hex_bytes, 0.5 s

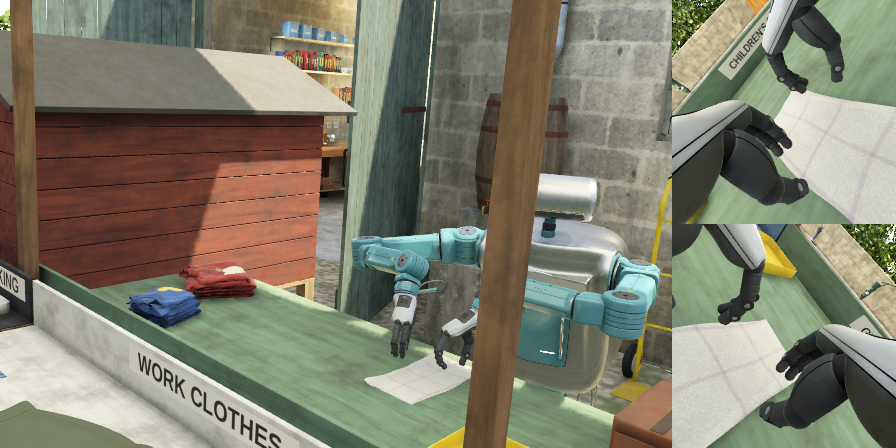R 212 654 1629, 1 100 -5, -33 -4 -94, 42, tips 15 19 124, 21 75 125, 4 75 126. L 328 655 1572, -4 100 1, 92 4 39, 42, tips 15 -18 124, 21 -75 126, 4 -75 126. Base. Camera 718, 1 20 98, 100 -6 0

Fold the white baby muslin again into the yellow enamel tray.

8BC73D8857F68119C28D38008008008008008008008008007A074788E82B8096318C7800800800800800800800800800800800800
